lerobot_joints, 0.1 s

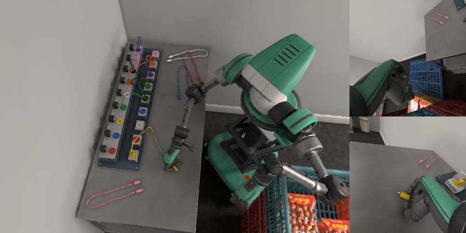R joints 57 22 -46 94 34 -73 46, 601 -10 -2, -3 27 -96, 99 13 1, 12, tips 17 28 106, 17 66 108, 7 43 74, -10 40 66, -22 39 59. L joints 110 75 -63 114 76 -97 24, 483 345 281, 2 26 -97, -100 9 0, 11, tips 17 -28 106, 18 -65 108, 6 -44 74, -10 -40 66, -22 -39 60. Torso joints 191. Base. Camera 846 467 1412, -25 -45 -86, -86 51 -2
{"right_j1.pos": 56.5, "right_j2.pos": 21.7, "right_j3.pos": -46.1, "right_j4.pos": 94.2, "right_j5.pos": 33.8, "right_j6.pos": -73.1, "right_j7.pos": 45.6, "right_grip.pos": 12, "right_thumb_x.pos": 17.2, "right_thumb_y.pos": 27.9, "right_thumb_z.pos": 106.1, "right_index_x.pos": 17.4, "right_index_y.pos": 65.8, "right_index_z.pos": 107.6, "right_middle_x.pos": 6.6, "right_middle_y.pos": 43.5, "right_middle_z.pos": 74.0, "right_ring_x.pos": -9.7, "right_ring_y.pos": 40.3, "right_ring_z.pos": 66.0, "right_little_x.pos": -21.7, "right_little_y.pos": 39.0, "right_little_z.pos": 59.2, "left_j1.pos": 110.4, "left_j2.pos": 74.8, "left_j3.pos": -62.8, "left_j4.pos": 114.3, "left_j5.pos": 75.9, "left_j6.pos": -97.0, "left_j7.pos": 23.6, "left_grip.pos": 12, "left_thumb_x.pos": 17.5, "left_thumb_y.pos": -28.2, "left_thumb_z.pos": 106.2, "left_index_x.pos": 17.7, "left_index_y.pos": -65.4, "left_index_z.pos": 107.6, "left_middle_x.pos": 6.2, "left_middle_y.pos": -43.8, "left_middle_z.pos": 74.2, "left_ring_x.pos": -10.3, "left_ring_y.pos": -40.1, "left_ring_z.pos": 66.1, "left_little_x.pos": -21.6, "left_little_y.pos": -39.0, "left_little_z.pos": 59.7, "t1.pos": 191.3, "forward.pos": 0.0, "left.pos": 0.0, "turn_left.pos": 0.0}

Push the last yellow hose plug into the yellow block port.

{"right_j1.pos": 56.5, "right_j2.pos": 21.7, "right_j3.pos": -46.1, "right_j4.pos": 94.2, "right_j5.pos": 33.8, "right_j6.pos": -73.2, "right_j7.pos": 45.6, "right_grip.pos": 5, "right_thumb_x.pos": 17.2, "right_thumb_y.pos": 32.9, "right_thumb_z.pos": 106.1, "right_index_x.pos": 17.4, "right_index_y.pos": 60.8, "right_index_z.pos": 107.6, "right_middle_x.pos": 6.6, "right_middle_y.pos": 43.5, "right_middle_z.pos": 74.2, "right_ring_x.pos": -9.7, "right_ring_y.pos": 40.4, "right_ring_z.pos": 65.6, "right_little_x.pos": -21.3, "right_little_y.pos": 38.9, "right_little_z.pos": 58.6, "left_j1.pos": 110.4, "left_j2.pos": 74.8, "left_j3.pos": -62.8, "left_j4.pos": 114.3, "left_j5.pos": 75.9, "left_j6.pos": -97.0, "left_j7.pos": 23.6, "left_grip.pos": 12, "left_thumb_x.pos": 17.8, "left_thumb_y.pos": -27.5, "left_thumb_z.pos": 106.6, "left_index_x.pos": 17.6, "left_index_y.pos": -65.9, "left_index_z.pos": 107.5, "left_middle_x.pos": 6.1, "left_middle_y.pos": -44.3, "left_middle_z.pos": 74.4, "left_ring_x.pos": -10.4, "left_ring_y.pos": -40.2, "left_ring_z.pos": 66.2, "left_little_x.pos": -20.9, "left_little_y.pos": -39.0, "left_little_z.pos": 60.4, "t1.pos": 191.3, "forward.pos": 0.0, "left.pos": 0.1, "turn_left.pos": 0.0}
